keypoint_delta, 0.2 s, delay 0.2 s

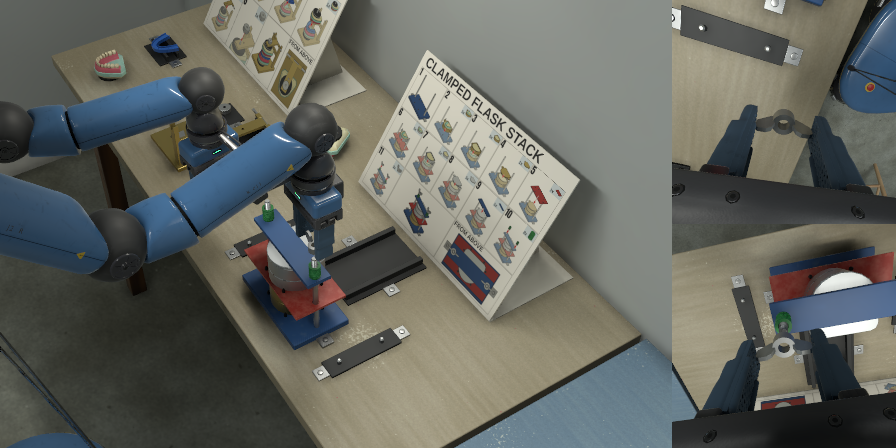R -45 1125 1070, -1 100 0, -52 0 85, 49. L -229 1224 1289, 0 100 0, -79 0 -61, 49. Base. Camera 2174, -1 71 70, 100 1 0

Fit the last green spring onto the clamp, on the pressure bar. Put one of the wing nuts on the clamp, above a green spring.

R500511499495500509505500492 L500500500507500506492500494 B500500500
